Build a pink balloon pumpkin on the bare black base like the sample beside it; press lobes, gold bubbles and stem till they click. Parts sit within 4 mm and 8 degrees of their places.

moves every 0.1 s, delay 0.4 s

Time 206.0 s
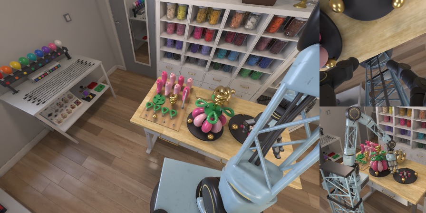C553 R629660321495599488561494421054t500460676i530622659m500538678r470625657e564508293

R433491504498500504500
R431494506
R431496511499500503500
R431498515499500504500
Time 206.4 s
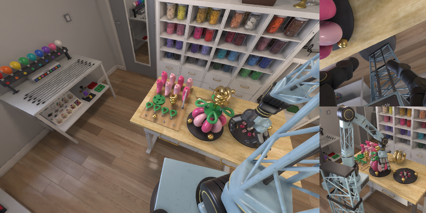C553 R607654321493599486562493422054t500460676i530622659m500538678r470625657e559502271

R432501520498500504500
R433504525498500504500
R435507529
R438512532500500504500
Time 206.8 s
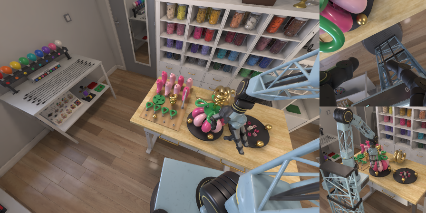C553 R575651325490598484562494422054t500460676i530622659m500538678r470625657e561501257

R441516536500500504500e461510544
R444521539499500503500
R445525540
R448528540500500503500
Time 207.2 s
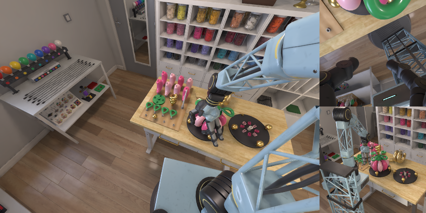C553 R551653334488598482562493422054t500460676i530622659m500538678r470625657e555501265

R450529540
R451531541
R450533541500501502500
R451534540
